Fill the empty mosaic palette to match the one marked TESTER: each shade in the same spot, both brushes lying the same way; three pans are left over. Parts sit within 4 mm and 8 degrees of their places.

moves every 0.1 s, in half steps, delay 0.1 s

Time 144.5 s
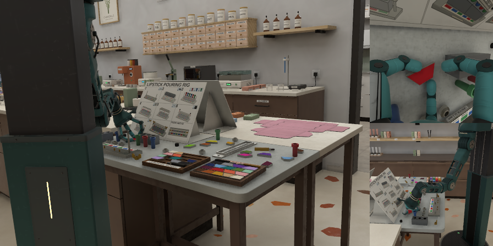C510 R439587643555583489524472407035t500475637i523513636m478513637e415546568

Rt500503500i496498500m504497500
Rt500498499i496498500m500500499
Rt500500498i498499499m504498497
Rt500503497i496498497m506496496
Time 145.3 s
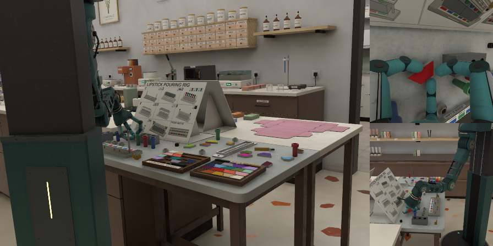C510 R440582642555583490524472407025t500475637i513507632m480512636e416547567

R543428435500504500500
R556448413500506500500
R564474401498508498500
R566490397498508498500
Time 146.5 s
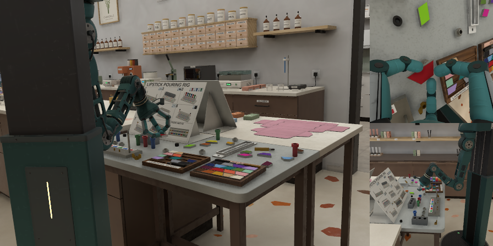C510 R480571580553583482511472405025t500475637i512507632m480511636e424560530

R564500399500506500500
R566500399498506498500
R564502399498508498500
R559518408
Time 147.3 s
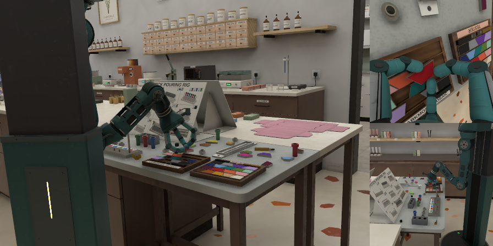C510 R502580545551583479505473404025t500475637i512507632m480511636e420560521

hold
hold
hold
R498500500500512498500
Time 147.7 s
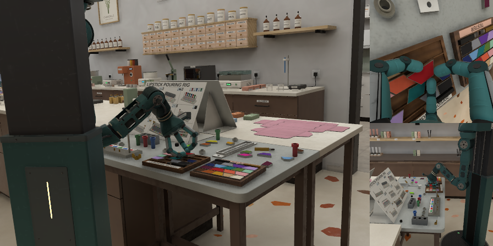C510 R502581545551583479504472404025t500475637i512507632m480511636e419560521

R496502499499522496500
R496504501501516496500
R498506500t500507495m508495496
R500506500500502500500
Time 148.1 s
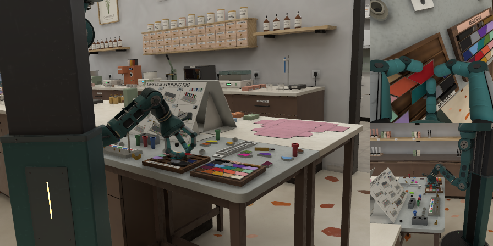C510 R501582545551582473494473404025t500475637i512507632m480511636e417560520

R500506500
hold
R496502501t500505497m507496496
Rt500502499m502499499
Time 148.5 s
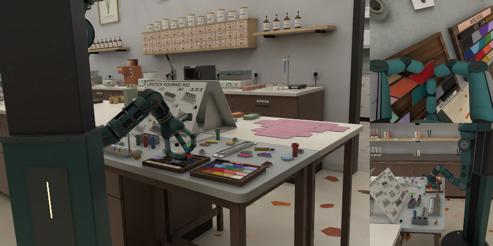C510 R501583545550582473493473404025t500476636i512507632m480512637e417560520

Rt500499500m499500500
Ri501501500m499501500
Rt500498500i502501500m498501500
Rt500497500i503502500m496502500
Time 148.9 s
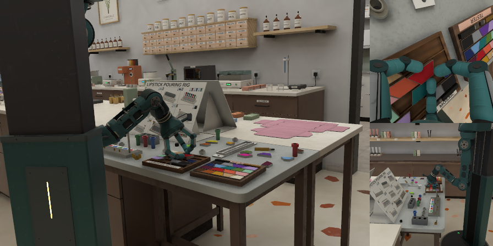C510 R501583545550582473493473404025t500475636i513507632m480512637e417560520

Rt500496500i504502501m494503501
Ri503502500m494504501
Rt500499500i502501500m494503501
Rm495503501
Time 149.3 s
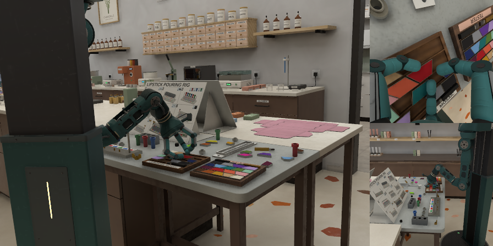C510 R501583545550582473493472404034t500471636i516510632m476514636e417560520

hold
R500500500m496502501
hold
R500498500
hold
R500498500m498501501
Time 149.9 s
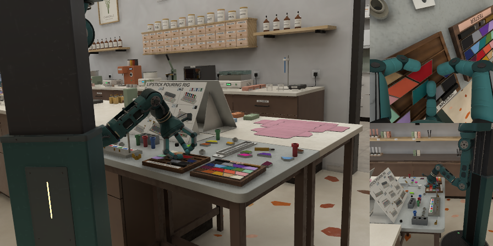C510 R501582545550582473493472404037t500471636i517510632m473516637e417560521

hold
Rm501499501
Rm502499500
R502498500m503498499
R510490501
R525482504500500502500t500499500i506503502
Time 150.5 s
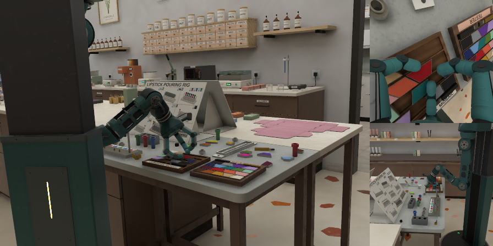C510 R502581545551582473493473404036t500471636i517510632m474515637e418560521

R554484508501502504500i507504503
R584492510503504506500i506504503
R603498511503504506500i504502502
R609500512503504506500t500501500
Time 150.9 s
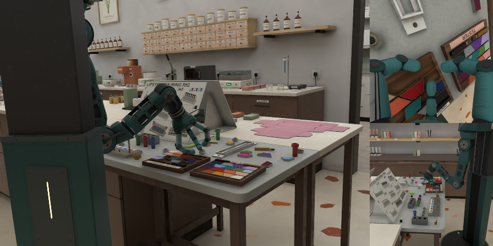C510 R515579547547584473492474404041t500470636i523513635m475515637e430559525

R611498514503504506500
R611498514505504505500
R611498514505504505500
R611498514505504503500i501500501
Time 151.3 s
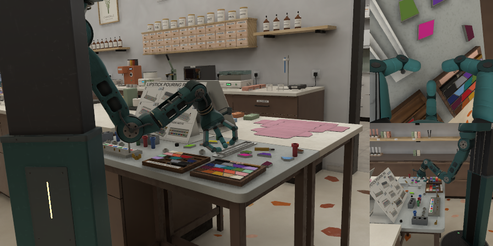C510 R542579550541587473490475404041t500471636i525514636m475515637e458550532

R611498514503504504500
R609500512503502506500
R599504512505502503500
R585510512504502501500
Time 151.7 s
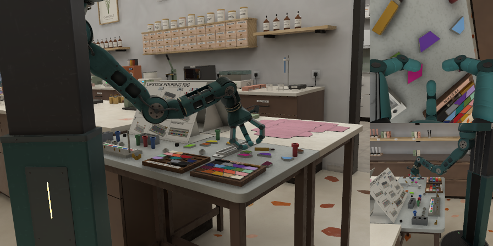C510 R565580553537589474488477403041t500471636i525515637m475515637e478534535

R562520509504502501500
R539530504
R518528501
hold
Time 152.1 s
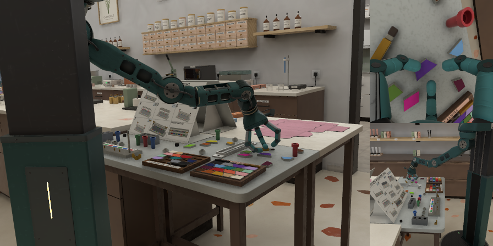C510 R575585554535590475487478403041t500471636i525515637m475515637e488521537

hold
R498500500500500500500
hold
hold
R500504502
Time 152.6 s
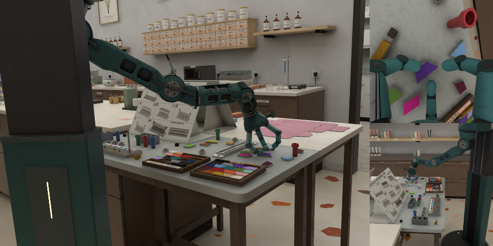C510 R575585554536590475487478403041t500471636i525515637m475515637e488521537

R498510500
R498514500
R498514500i499500500m501499500
R500508500t500505501i495497500m505497500
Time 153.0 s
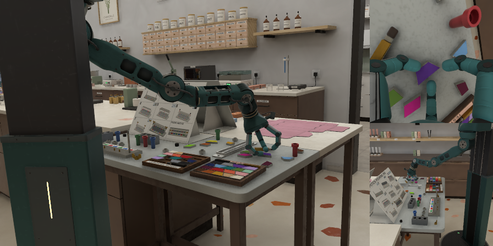C510 R575587554536590475487478403041t500471636i525515637m475515637e488520537

hold
Rt500504500i495497500m505497500
Rt500503500i495497500m505497500
Rt500500499m501499500
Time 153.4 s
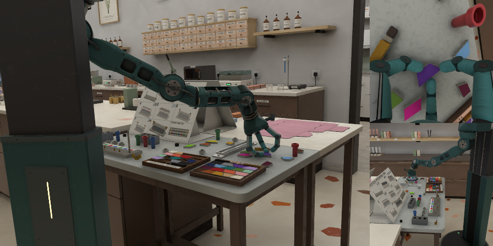C510 R575588554536590475487478403031t500476637i520512637m480512637e488520537

Rt500501498i498499498m503498497
Rt500503497i496498496m506496495
Rt500505497i495497495m508495494
R496488499
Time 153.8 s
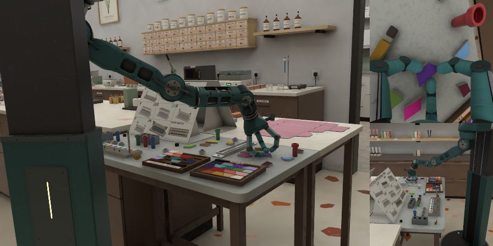C510 R575588554536590475487478403028t500475636i516509635m480511636e488520537

R486468498t500507497i496498499m509495496
R467460495
R442466492500502500500
R424472489
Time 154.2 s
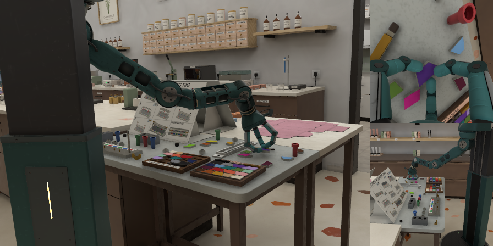C510 R570582553536590475487479403024t500475637i511507632m481511637e480531535

R405484484
R388496482
R380502481498504502500
R378500480
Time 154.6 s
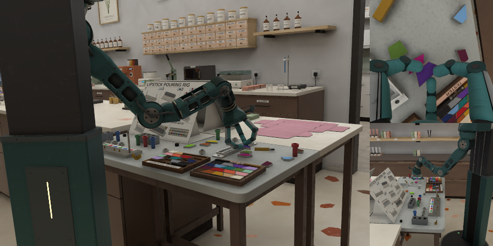C510 R548579550536590475486479403023t500475637i511506632m481511637e462547532

R378500480
R380502481500502500500
R380502481500504502500
R380502481498504502500
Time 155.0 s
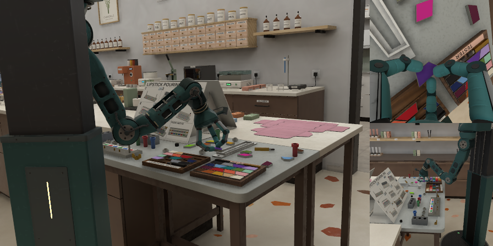C510 R522579546536590475484479403023t500475637i511506632m481511637e441557527

R380502481m508494495
R380502481m507494495
R388502482500504502500m507494495
R401506484m507494495
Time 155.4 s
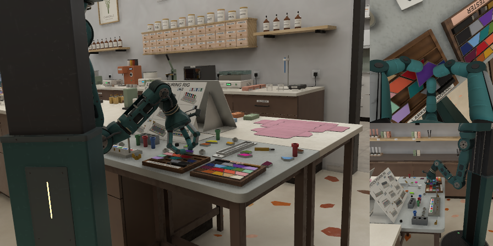C510 R499579542536590474483478404023t500475637i511506632m481511637e424560523

R430514488m507494495
R461520494m507494495
R486514498m507494495
R498506500m507494495
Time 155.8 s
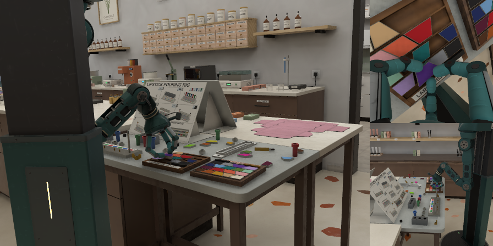C510 R483581539535590473482479404023t500475637i511506632m481511637e407560516

Rm507494495
Rm507494495
R498500500500502500500m507494495
R498500500500506500500m507494495
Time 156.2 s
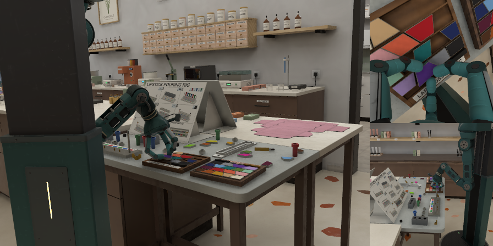C510 R483582539534590473482479404023t500475637i511506632m481511637e407560517

R498502500500510500500m507493495
R500504500500508500500m507493495
R500506500m507493495
R500508500i501500500m507493495
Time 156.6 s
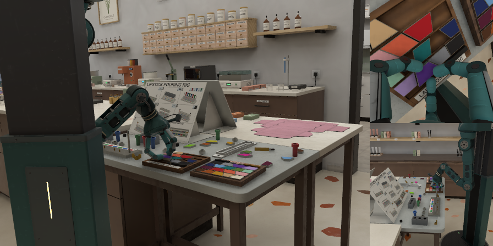C510 R483582539533590472477479405023t500475637i511506632m481511637e407560516

R498508500t500505497m505495496
Rt500502499m502498499
R500502500t500499500m499500500
Rt500498500i501501500
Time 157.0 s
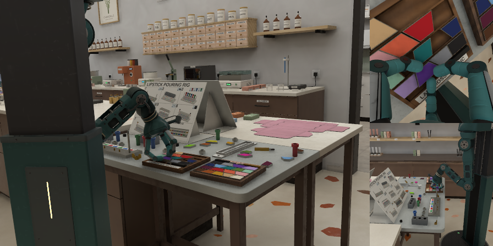C510 R482583539533590472476479405024t500475637i511507632m481511637e406560516

Rt500497500i502501500m498501500
Rt500496501i502501500m497501500
Rt500493501i507504501m495503499
Ri509505502m496502499
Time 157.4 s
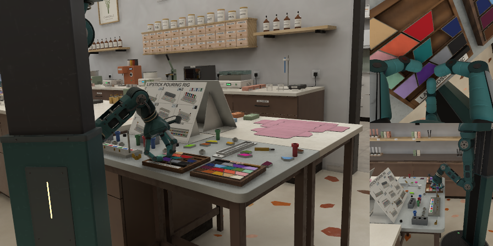C510 R482583539533590472476479405029t500473636i513508632m478512637e406560516

Rt500496501i509505503
Rt500499501i506503503
R500500500t500500501
Rt500501500i502501501
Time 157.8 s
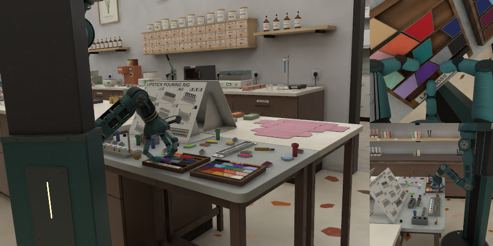C510 R482583539533590472477479405041t500469636i523513636m475514637e406560516

R500500500t500501500m501500500
hold
hold
R507488507
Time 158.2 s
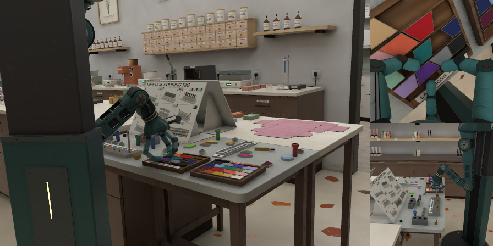C510 R482583539533590472476479405040t500470636i524514636m476514636e406560516

R519480517t500498500i502501500m498501500
R542484540500498500500t500499500
R564494561500496500500t500501500
R576498576500494500500t500501500
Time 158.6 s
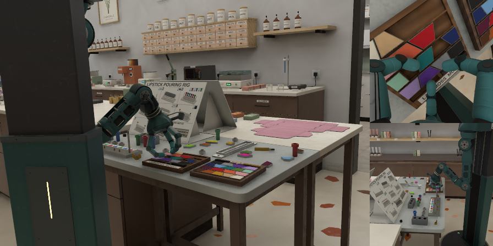C510 R489580545533590472477479405043t500469637i525515636m474515637e419560521

R581498581500494500500
R583498583500494500500
R583500583500494500500
R583500583502494500500
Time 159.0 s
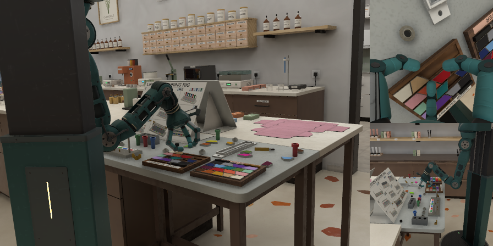C510 R507580563534590472481477404043t500470637i526515636m474515637e438557534

R583500583502492500500
R583500583502492498500
R583500583502494498500
R583498583502494500500
